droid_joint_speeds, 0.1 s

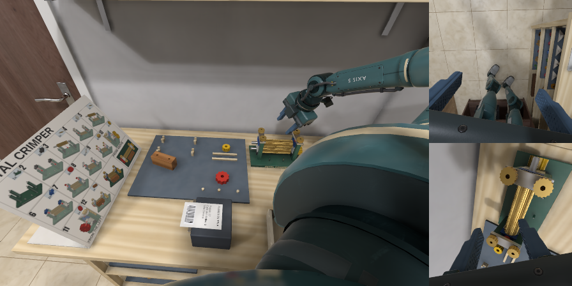R joints 23 108 -56 90 -69 35 89, 355 -649 172, 40 -11 -91, -87 27 -41, 53. L joints 101 77 -87 121 -81 100 -105, 360 329 299, 0 0 -100, 49 -87 0, 110. Torso joints 507. Base. Head -42 41. Camera 92 -56 594, 56 -51 -66, -67 -74 0

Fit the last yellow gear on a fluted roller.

[-0.54, -0.59, 1.25, 0.30, -2.03, 1.11, 1.09, 0.52, -0.02, 0.01, -0.01, 0.02, -0.02, -0.02, 0.00, 0.00, 0.010, 0.000, 0.000, 0.00, 0.00, 0.00]
